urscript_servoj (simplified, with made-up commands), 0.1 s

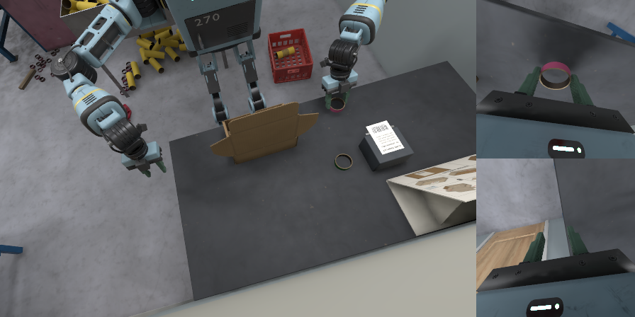R joints 101 54 -81 86 79 -81 31, 574 -368 921, 14 1 -99, -1 100 1, 45. L joints 93 67 -92 115 61 -66 56, 466 340 841, 27 0 -96, -2 100 0, 57. Torso joints 443. Base. Camera 984 -81 1692, -43 0 -90, 25 96 -12
right: servoj([1.7545, 0.9452, -1.4224, 1.5023, 1.3852, -1.4204, 0.5489])
right: rq_move(151)
left: servoj([1.6275, 1.1768, -1.6100, 2.0153, 1.0715, -1.1505, 0.9719])
left: rq_move(122)
set_torso([0.443])
set_base([0.000, 0.000, 0.0000])

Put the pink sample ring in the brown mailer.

right: servoj([1.7516, 0.9426, -1.4239, 1.4978, 1.3849, -1.4181, 0.5472])
left: servoj([1.6990, 1.1840, -1.5628, 2.0695, 1.1512, -1.2533, 0.9725])
left: rq_move(128)
set_base([0.000, 0.000, -0.0001])
